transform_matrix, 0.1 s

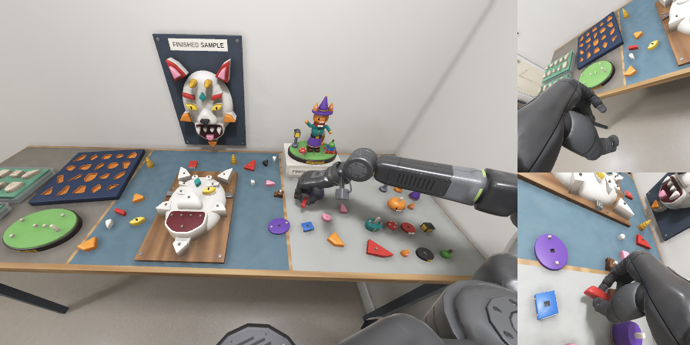R 404 -324 57, 0 0 -100, 76 65 0, 1, tips 15 36 124, 16 60 125, 6 45 64, -10 41 57, -22 41 51. L 272 418 225, 0 0 -100, -100 0 0, 24, tips 15 -20 124, 15 -74 125, 6 -44 74, -10 -40 66, -21 -39 59. Base. Camera 88 -30 550, 69 -27 -68, -35 -94 1
right matrix: -0.648 0.762 0.005 0.404 0.762 0.648 -0.003 -0.324 -0.005 0.002 -1.000 0.057; gripper: 0.001; thumb: 0.015 0.036 0.124; index: 0.016 0.060 0.125; middle: 0.006 0.045 0.064; ring: -0.010 0.041 0.057; little: -0.022 0.041 0.051
left matrix: 0.000 -1.000 0.001 0.272 -1.000 0.000 0.000 0.418 0.000 -0.001 -1.000 0.225; gripper: 0.024; thumb: 0.015 -0.020 0.124; index: 0.015 -0.074 0.125; middle: 0.006 -0.044 0.074; ring: -0.010 -0.040 0.066; little: -0.021 -0.039 0.059
base: 0.000 0.000 0.000

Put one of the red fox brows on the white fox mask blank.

right matrix: -0.539 0.842 0.001 0.426 0.842 0.539 -0.002 -0.287 -0.002 0.000 -1.000 0.082; gripper: 0.000; thumb: 0.016 0.045 0.121; index: 0.017 0.051 0.123; middle: 0.006 0.045 0.063; ring: -0.011 0.042 0.056; little: -0.021 0.041 0.051
left thumb: 0.015 -0.019 0.124; index: 0.016 -0.074 0.125; middle: 0.006 -0.044 0.075; ring: -0.010 -0.040 0.065
